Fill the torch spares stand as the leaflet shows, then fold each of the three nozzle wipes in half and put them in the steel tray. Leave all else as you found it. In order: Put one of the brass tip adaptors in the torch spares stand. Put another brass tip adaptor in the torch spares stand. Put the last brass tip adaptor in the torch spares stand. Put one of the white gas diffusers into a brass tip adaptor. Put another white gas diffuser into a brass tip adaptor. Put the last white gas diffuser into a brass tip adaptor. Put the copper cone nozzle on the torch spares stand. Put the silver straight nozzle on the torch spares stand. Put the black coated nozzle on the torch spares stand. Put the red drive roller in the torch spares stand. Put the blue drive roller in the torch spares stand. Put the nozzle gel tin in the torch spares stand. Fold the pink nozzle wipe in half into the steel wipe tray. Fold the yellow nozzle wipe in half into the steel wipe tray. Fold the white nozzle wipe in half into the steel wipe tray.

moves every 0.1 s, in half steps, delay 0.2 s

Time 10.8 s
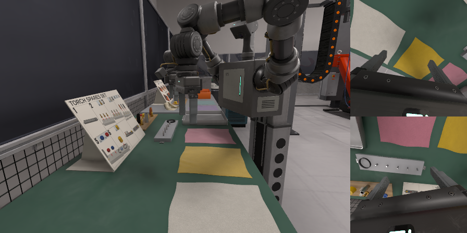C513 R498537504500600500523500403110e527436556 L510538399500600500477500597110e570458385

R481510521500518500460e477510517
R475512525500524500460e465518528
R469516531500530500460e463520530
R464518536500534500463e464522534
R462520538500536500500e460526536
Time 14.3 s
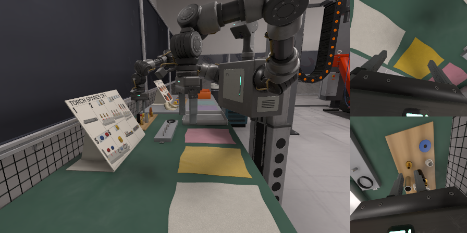C513 R441566561500600500400500509028e491479595 L510538399500600500477500597110e570458385

R500514500
R500528500
R500542500
R498550498
R498554498e486546503
R498550500500500498500
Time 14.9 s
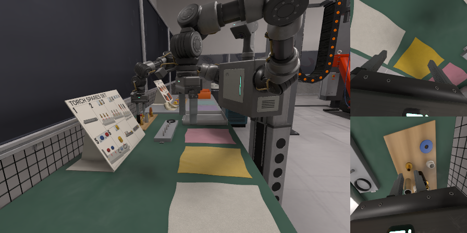C513 R441570561500600500400500509028e490482595 L510538399500600500477500597110e570458385

R498544502
R500536500
R500520498
hold
hold
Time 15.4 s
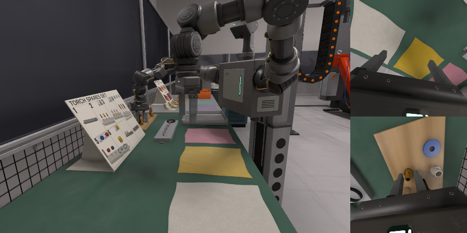C513 R441582560501600500400501509028e487491595 L510538399500600500477500597110e570458385

hold
R500500500500500500472
hold
hold
hold
hold
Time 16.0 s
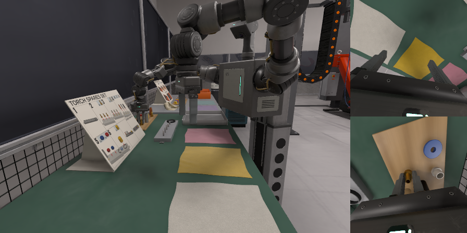C513 R441584560501600500400501509013e487492595 L510538399500600500477500597110e570458385

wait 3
R500484502
R500468502
R502450500498500502500
R504440498
R512434489
